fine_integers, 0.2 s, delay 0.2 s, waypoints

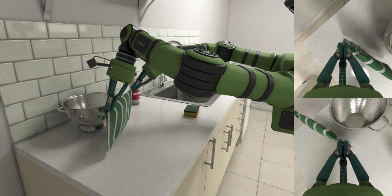R 659 143 171, 37 70 -61, 93 -27 26, 5. L 569 400 177, 18 38 -91, 98 -17 12, 4. Camera 151 819 383, 52 -80 -30, -84 -54 -2
65870,14301,17134,-19462,-16665,-11721,505,56923,39953,17657,-21990,-19063,-5783,409

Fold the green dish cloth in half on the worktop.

65839,14409,17176,-19435,-16710,-11812,755,56862,40043,17639,-21999,-19122,-5753,0
